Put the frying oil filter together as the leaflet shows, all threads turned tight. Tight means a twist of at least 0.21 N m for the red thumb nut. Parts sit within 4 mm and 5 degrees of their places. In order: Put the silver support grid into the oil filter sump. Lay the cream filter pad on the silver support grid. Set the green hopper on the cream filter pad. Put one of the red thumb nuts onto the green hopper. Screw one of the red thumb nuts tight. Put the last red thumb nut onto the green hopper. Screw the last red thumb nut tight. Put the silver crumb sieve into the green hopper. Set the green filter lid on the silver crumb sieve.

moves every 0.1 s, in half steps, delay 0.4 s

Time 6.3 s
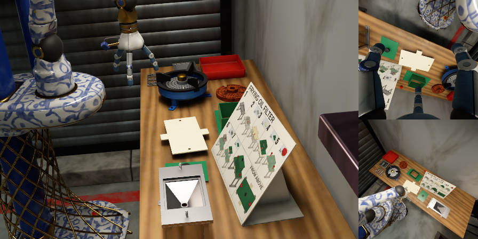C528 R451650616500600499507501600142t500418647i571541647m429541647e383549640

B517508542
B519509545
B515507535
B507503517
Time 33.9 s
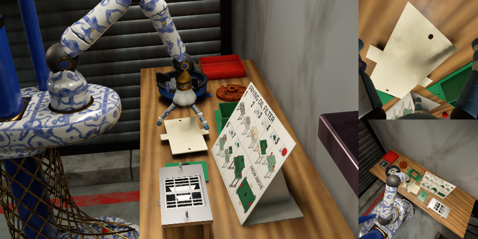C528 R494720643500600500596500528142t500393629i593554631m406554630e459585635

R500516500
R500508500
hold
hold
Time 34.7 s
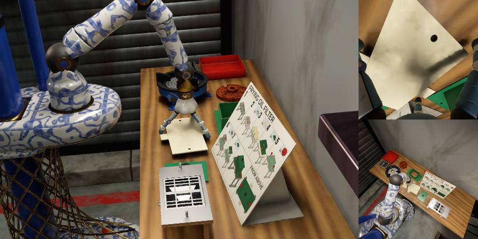C528 R494726643500600500596500528142t500393629i592553631m407554630e462589635

Rt500505504i495497504m505497504
Ri495497504m505497504
Rt500504504m504497504
Rt500504503i496498503m504498503
Rt500504504i501501500m500501500
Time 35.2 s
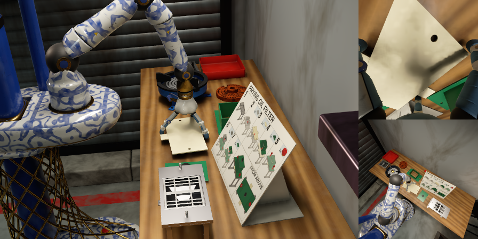C528 R494726643500600500596500528142t500398633i586549635m414550635e462589635

Rt500505503i501501499m500501499
Rt500504503
Rt500505504
Rt500504503
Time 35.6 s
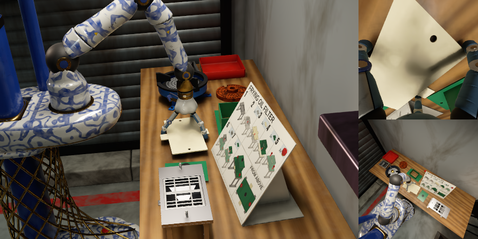C528 R494726643500600500596500528142t500403637i584548637m416548638e462589635

Rt500500499m499500500
Rt500504501i493496504m506496504
Rt500510504i485491508m514491508
Rt500515506i479488510m520488510
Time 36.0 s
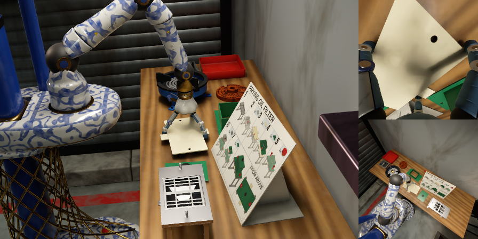C528 R494726643500600500596500528142t500408641i584549636m416549636e462589635

hold
hold
R499484498i482491508m519490508
R496464493
R485448472500502500500
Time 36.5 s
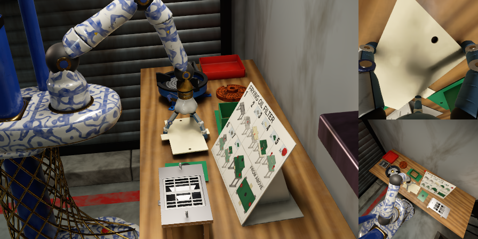C528 R494726643500600500596500528142t500412642i581546639m418547638e462589635

R472440447
R459434424
R451432411499502503500
R447430401i482493508
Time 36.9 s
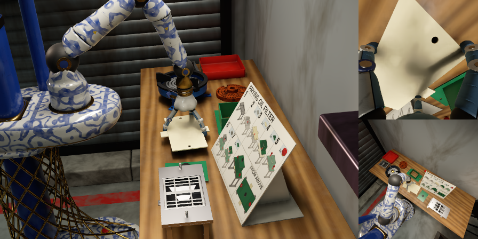C528 R493720641500600500596500528142t500412642i581546639m418547638e459583633

R448430398
R452434398498502501500
R460440398
R475452396499502503500
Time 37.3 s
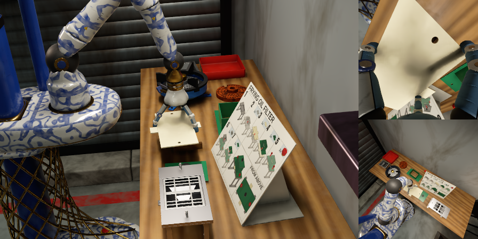C528 R483706623500600500596500526142t500412642i581546639m418547638e448569620

R487462389499502503500
R503474386
R516482383498504501500
R527490378
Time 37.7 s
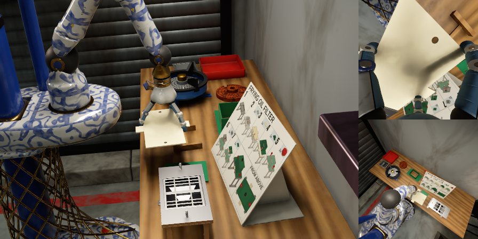C528 R475694604500600500597500526142t500412642i581546639m418547638e438561610

R535496376i481494508m520490509
R539500376500502500500
R541500375
R541500375497502499500
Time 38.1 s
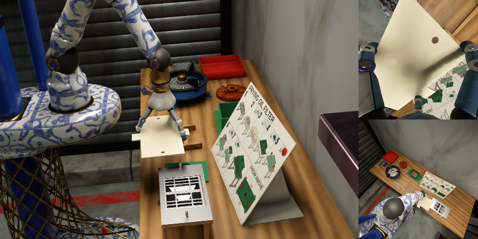C528 R477689577499600500597501523142t500412642i581546639m418547638e434561596

R539500378497504499500
R536500385
R533500396499502498500
R528502418
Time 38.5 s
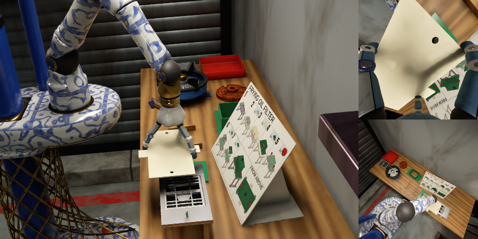C528 R485689550498600501597502522142t500413642i581547639m418547638e439569583

R521506438
R513514464
R506522482
R502524496
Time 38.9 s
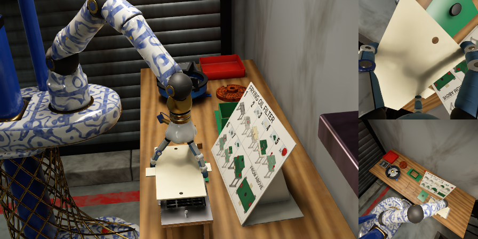C528 R491689530498600501598502521142t500413642i581547639m418547638e442577574

R502520499t500510504m522490510
R501512502
hold
hold
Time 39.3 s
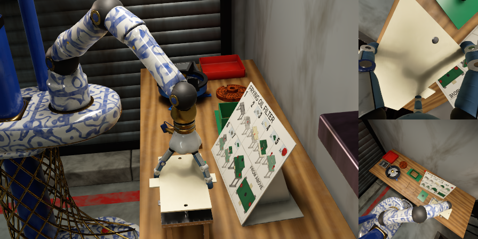C528 R494693523498600501598502521142t500413642i581547639m418547638e445584568

hold
hold
hold
Ri481494507
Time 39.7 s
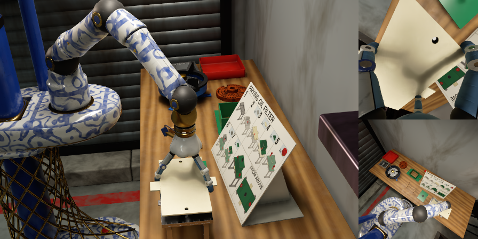C528 R494695523499600500598501521142t500413642i581547639m418547638e446585568

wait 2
R498500501
R497500502502500499500
R498502501
R500504500
R500506500t499509503m523490509
R500506500
hold
R502502499500498500500
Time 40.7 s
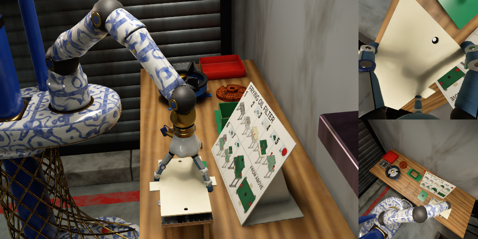C528 R493695523499600501598501521142t500413642i581547639m418547638e445585567

R500500500
R498500501500502500500
R497500499500504500500
R497500499500504500500
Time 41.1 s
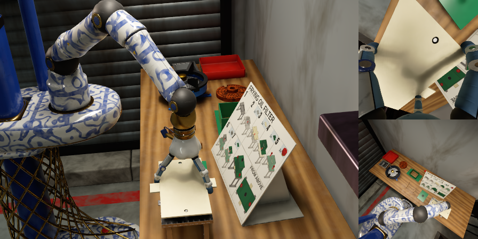C528 R493696523499600501598501521142t500413642i581547638m419547638e446586567

R500500500
R500500500500498500500t499508504i480495508m523488510
R500502500
hold
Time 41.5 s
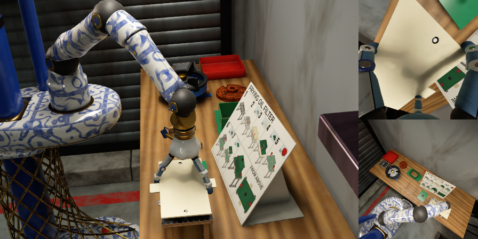C528 R493696523499600501598501520142t500413642i581547638m419548638e446586567

hold
hold
hold
hold
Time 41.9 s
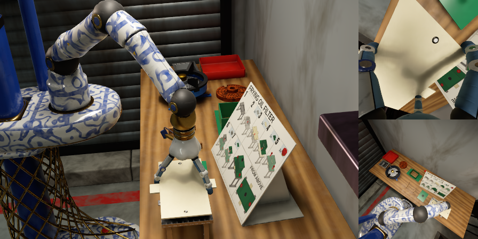C528 R493697523499600501598501521142t500412642i581547638m419547638e446586567

hold
R500506500
R500512500
R500514500
R500512500t499508503m524490510
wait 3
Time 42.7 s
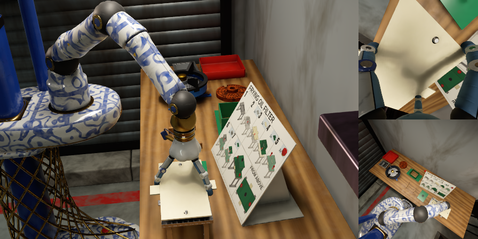C528 R493698523499600501598501521142t500412642i581547638m419547638e446587566

Rt500504502i490497505m512495506
R501506502t500500501i500500501m500500501
Rt500499499i501501499m499500499
Rt500499499i501501499m499500499
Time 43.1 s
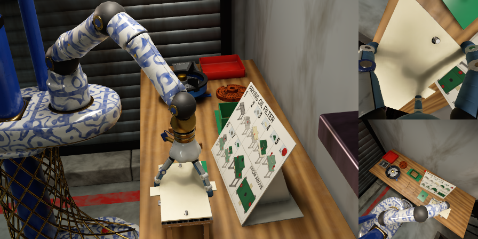C528 R493699523499600500598501521142t500411642i581547639m418548638e446587566

Rt500498498i501501498m499500498
Rt500498498i502502498m498501498
Rt500488491i508505495m491505495
Ri507504496m491505495
Rm495502497
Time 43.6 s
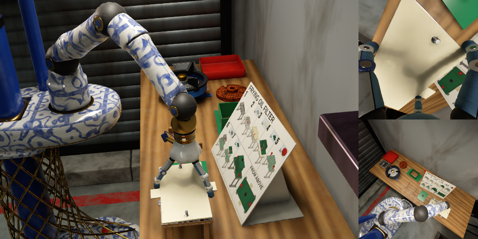C528 R493700523499600501598501521142t500409641i583548637m416549637e447588566

Rm501499500
hold
hold
R500480500t500499500
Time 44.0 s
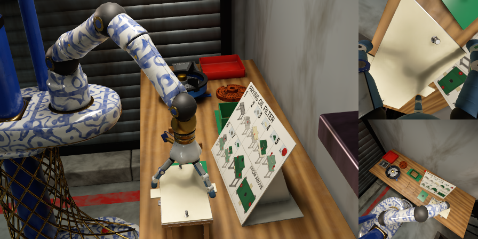C528 R493700523499600501598501521142t500398633i590552633m408554631e447588566

R499462505500502500500t500502502i499499501m503498502
R498456527500508500500t500508507i493496505m507496506
R496460556500518500500t500513509i490494507m511494508
R496474594499530503500t500512509i491495507m510494508
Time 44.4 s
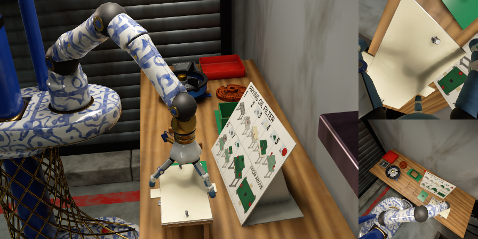C528 R494698523499600501598501521142t500396631i590552633m410552633e446587566

R493490621499538503500t500512508i492495506m509495507e506452580
R492500631501540502500t500510506i490494507m510494507
R494500632501542502500t500501500i494496503m505497503
R494500632501542502500t500511503i480489508m519489507
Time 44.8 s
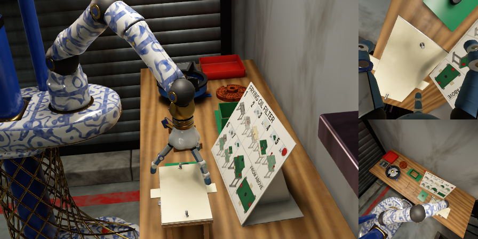C528 R493691534499600501600501508142t500407640i582548639m419547640e444577575

R493500635501542502500t500499500i498499502m503498502
R494500632501542502500t500500501i499500502
R494500630498542501500t500498500
R500500631498542501500t500507502i488493504m511494503
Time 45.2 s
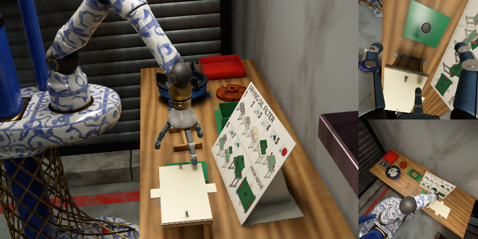C528 R492691563499600501597501477142t500415644i572541645m429541646e445569593

R508502626501542502500t500502501i500499500m499501499
R523506619501542502500i502501499
R539512612501542502500
R556516609500544500500
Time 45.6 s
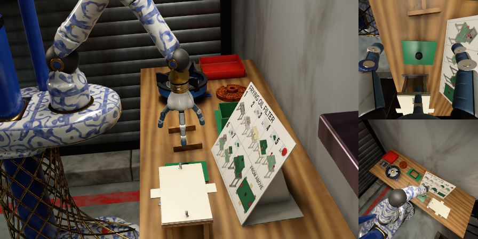C528 R491691591500600500585500448142t500418646i569540648m432539648e443565610

R569518603500544500500
R580518597502542499500
R589522593502542499500
R594522593502542499500
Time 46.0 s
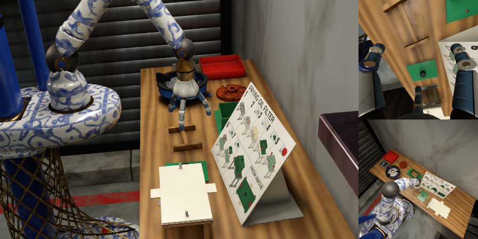C528 R497692612499600500568501427142t500418647i570541647m430541647e445567621

R593522591499542498500
R588522584499540498500
R582520577501536497500
R569516564501530497500
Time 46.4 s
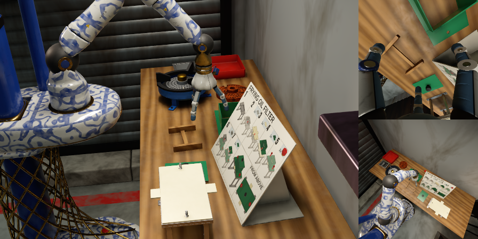C528 R517697636499600500538501408142t500418647i571541647m430541646e456582638

R553512550501524497500
R537508531502516499500
R524506516502510499500
R513502506
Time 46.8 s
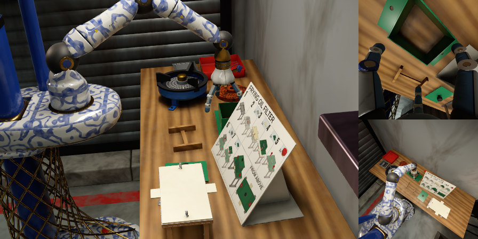C528 R534701653499600499513499401142t500418647i571541647m430541646e463600647

hold
hold
R499500498
hold
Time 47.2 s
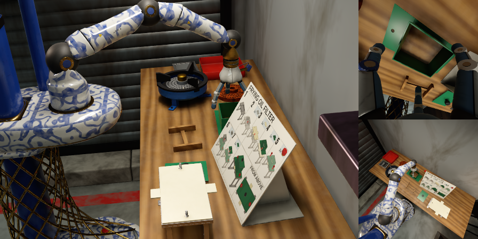C528 R539703658499600500504500400142t500418647i571541647m430541646e466608648

hold
hold
R505516497500502500500
R509532495
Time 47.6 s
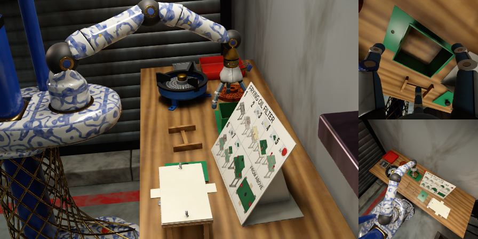C528 R539703658500600500504500400142t500418647i571541647m430541646e466607648

R509540495500504500500
R507540496
R503538498
R502536499
R500528500
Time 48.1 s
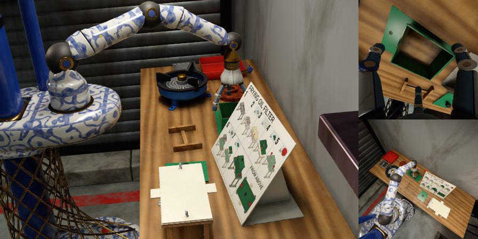C528 R540706657499600500504500400142t500418647i571541647m430541646e467610648

R499522498
R500510500
R500504500
hold
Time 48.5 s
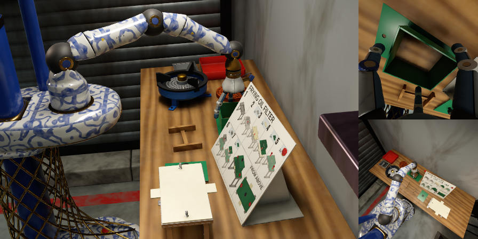C528 R541714657500600500502500400142t500418647i571541647m430541646e469617647

Rt500503500i498499500m503498500
Rt500509500i493496500m508495500
Rt500512500i490494500m511494500
Rt500511500i490494500m510494500
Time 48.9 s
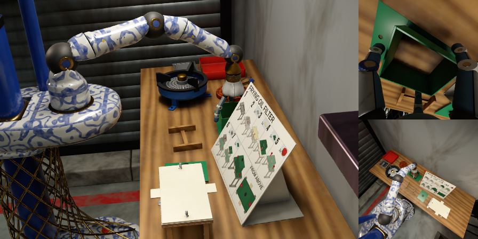C528 R541717657500600500502500400142t500418647i571541647m430541646e469619647

Rt500508500i491495500m509495500
Rt500495500i497498500m500499500
Rt500508503i485491502m516491502
Rt500523503i467481500m534481499
Rt500538500i452473493m548473492
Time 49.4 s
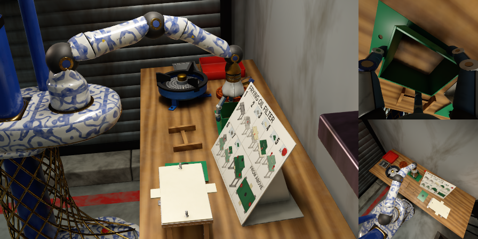C528 R541717657500600500502500400123t500429647i560535647m441534647e469619647

Rt500535500i452475493m548474492
Rt500531500i451477492m548477491
Ri451479492m549479491
hold
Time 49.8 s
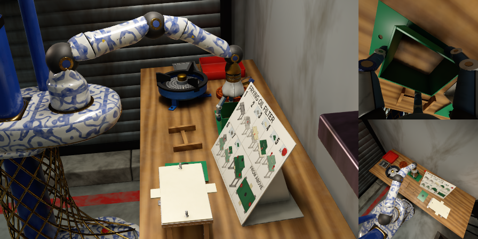C528 R541717657500600500502500400119t500430648i559532647m442532647e469618647

R500496500i450479492
R500482500
R500460500
R495428499t500527499i450479491m550479490
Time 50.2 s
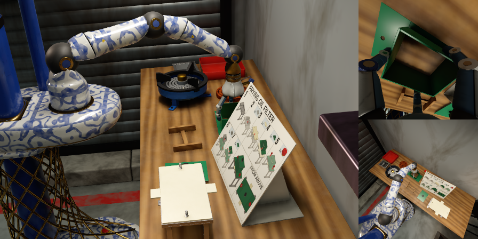C528 R541717657500600500502500400113t500436649i558530648m443529647e469618647

R487404498
R476398498i450480491m550480491
R460402499t500525500i452481493m548481492
R437408496
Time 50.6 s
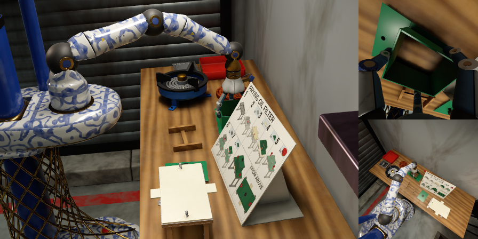C528 R541710657500600500502500400113t500437649i558531648m443530647e468613647

R418414491500498500500t500524500i452482494m548482493
R405426485t500523500i451482493e421398505
R400436474i450481492m549481492e421408496
R412452455i448480491m551480490
